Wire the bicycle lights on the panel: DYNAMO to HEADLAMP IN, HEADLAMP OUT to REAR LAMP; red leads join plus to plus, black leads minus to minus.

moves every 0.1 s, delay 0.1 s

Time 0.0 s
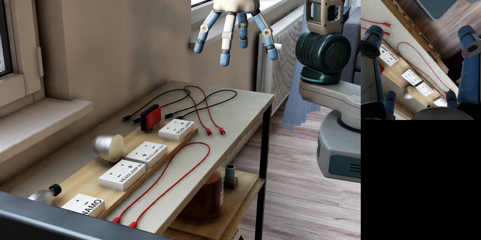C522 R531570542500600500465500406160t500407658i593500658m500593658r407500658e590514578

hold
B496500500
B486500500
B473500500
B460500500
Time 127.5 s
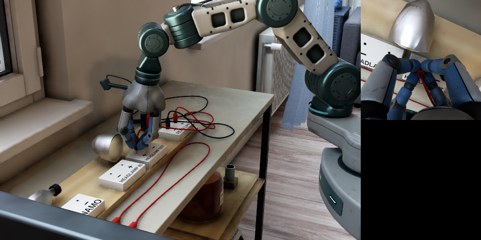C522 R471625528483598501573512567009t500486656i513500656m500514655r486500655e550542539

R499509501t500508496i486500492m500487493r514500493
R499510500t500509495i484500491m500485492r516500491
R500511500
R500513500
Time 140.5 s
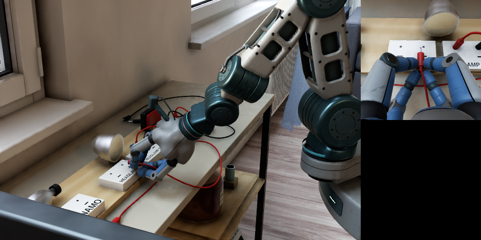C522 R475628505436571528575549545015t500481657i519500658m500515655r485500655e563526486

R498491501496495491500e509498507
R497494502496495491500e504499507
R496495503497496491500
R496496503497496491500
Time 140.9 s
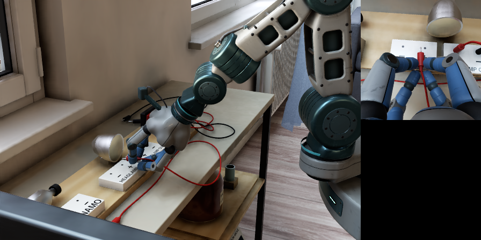C522 R474625505444581520577542548015t500481657i519500658m500515655r485500655e565526489

R496496502497495491500
R496496503497496491500
R495496503497496491500
R495497503497496491500
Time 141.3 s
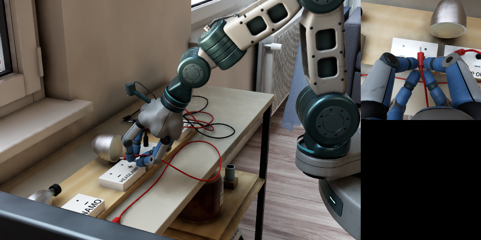C522 R473623506455588514579533551015t500481657i519500658m500515655r485500655e562526492

R496497504497496491500
R496497503497495491500
R495497503498495491500
R495497503498496491500
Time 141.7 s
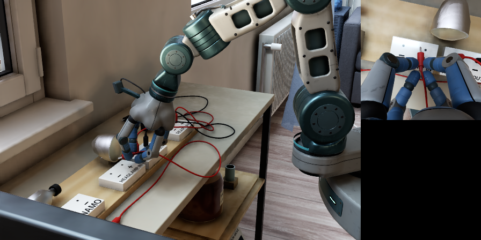C522 R472622507466594507580524555015t500481657i519500658m500515655r485500655e556527496

R495497502498496491500
R496497502498496491500
R496498502498496491500
R496498503499496491500
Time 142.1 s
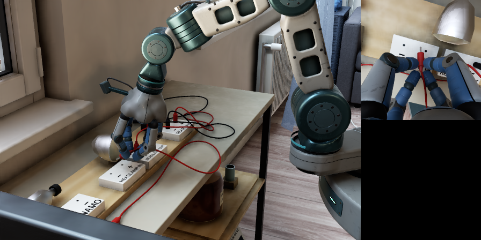C522 R470621508479598503579515559015t500481657i519500658m500515655r485500655e549529499

R496498502499496490500
R497498501499496490500
R497498501499495491500
R497498501499495491500
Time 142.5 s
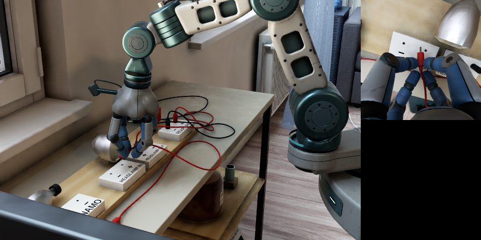C522 R469620508491600501577506563015t500481657i519500658m500515655r485500655e543531501

R498499501499497493500
hold
hold
R502500502500500495500
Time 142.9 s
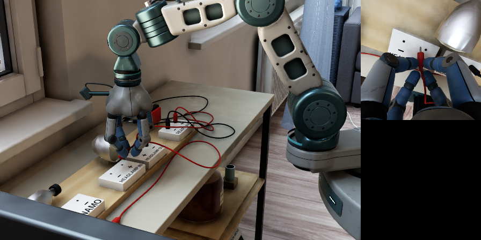C522 R469620509500600500574500567015t500481657i519500658m500515655r485500655e537534503

R502501505500500490500
R502502507499500488500
R503502507499500489500
R502504504500500493500
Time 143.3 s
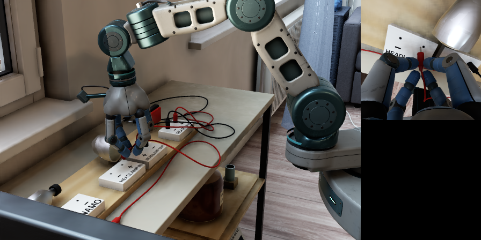C522 R470620511514599499573490567015t500481657i519500658m500515655r485500655e530539505

R500507501
R500507500
R499505501500500501500
R497503500500500505500
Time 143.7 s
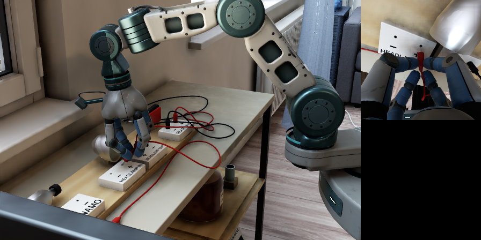C522 R470623511518598499573487567015t500481657i519500658m500515655r485500655e528540505

R495501500500500509500
R494499500500500512500
R494499501501500513500
R494500500501500512500i498500499
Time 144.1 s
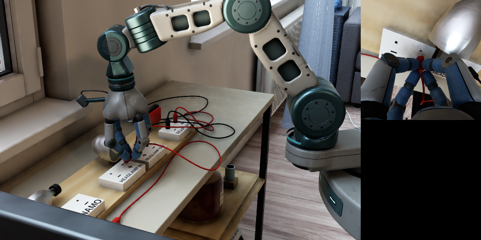C522 R468623512505600500574497567013t500483656i516500656m500515655r485500655e534536504

R493501500501500512500
R492502501500500512500i498500499
R494501500500500511500
R496500500500500507500
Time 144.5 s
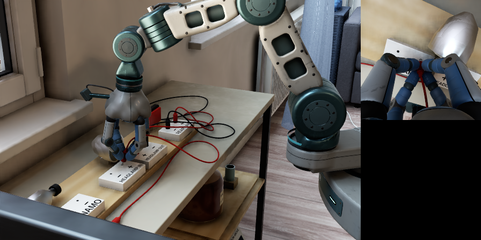C522 R464624512487599501574509567013t500483656i515500656m500515655r484500656e540533503

hold
R500501501500500501500
Ri499500500
R500500500
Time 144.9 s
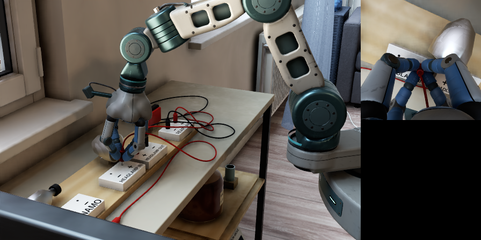C522 R463624512483598501573512567013t500483656i515500655m500515655r484500656e541532503

hold
hold
hold
R499501501t500502499i496500498m500497499r504500498
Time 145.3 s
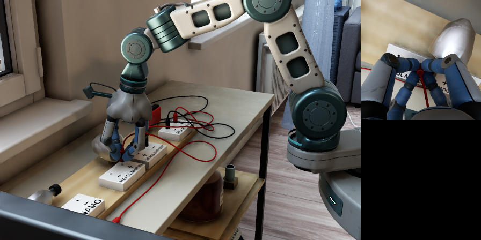C522 R463624512483598501573512567013t500483656i515500656m500515655r484500656e541532503

R499502501t500503498i495500497m500495498r505500497
R499505501t500503499r505500498
R500508501t500503499i494500497m500495498r507500497
R500510501t500504498i493500497m500493497r509500496
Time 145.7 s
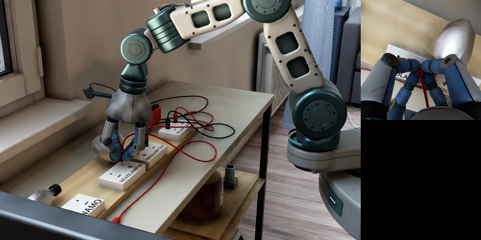C522 R463625512482598501573513567010t500485655i513500655m500513655r485500655e541532503

R499512502t500506498i491500496m500491496r511500495
R499514502t500507497i490500495m500490495r512500494
R499515502t500508496i488500493m500488493r514500492
R499515502i487500493m500487493r515500492
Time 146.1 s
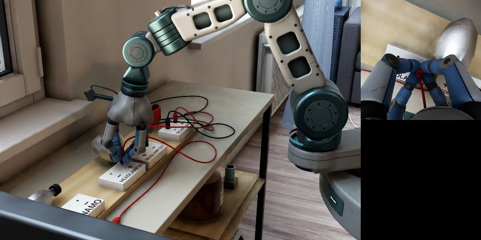C522 R463626511480598502573513567008t500486655i512500654m500512654r485500655e541532502

hold
Rm500488493
hold
R499513502i489500494m500489494r513500493
R499507502t500506497i491500495m500491495r511500494
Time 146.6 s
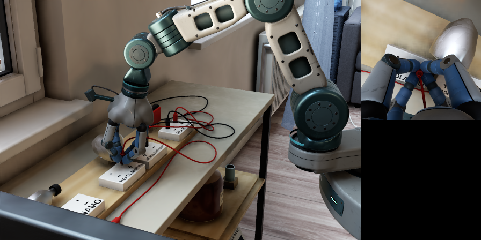C522 R463626511480598503573513567008t500486655i512500654m500512654r486500655e541532502

R498501502t500504498i494500497m500494497r508500496
R498500503t500501499i498500499m500498499r503500499
Rt500499500i501500500m500501500r499500500
R498500502
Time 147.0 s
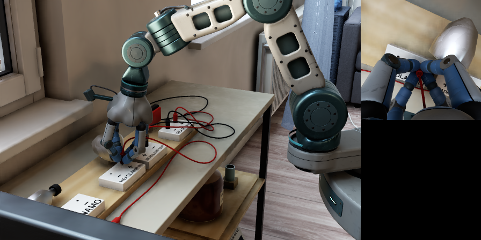C522 R463626511482598502573512567010t500484655i512500655m500514655r484500656e541532502

R498499501t500497502i504500502m500504502r498500501
R499499501t500501500i499500500m500499500r504500499
R499499501499500499500t500504498i495500497m500494497r508500496
Ri494500497m500493497r509500496
